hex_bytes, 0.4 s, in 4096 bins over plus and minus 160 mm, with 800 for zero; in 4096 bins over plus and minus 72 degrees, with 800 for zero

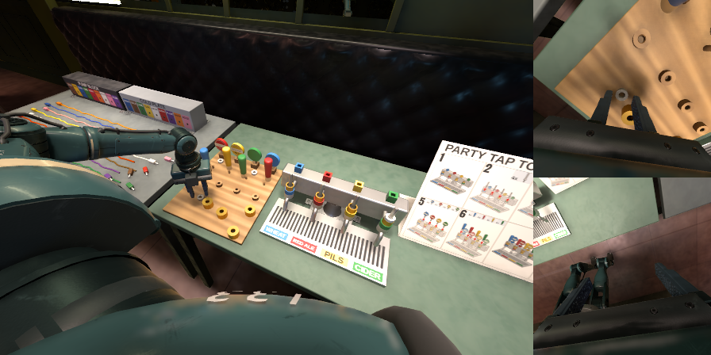R 460 203 -36, 0 100 0, 85 0 -52, 110. L -227 545 473, 0 100 0, 98 0 21, 35. Base. Head 32 45. Camera 587, 0 71 71, 100 0 0

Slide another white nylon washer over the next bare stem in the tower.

8008008008008008000008077FE8A0800800800AFA800800800800800
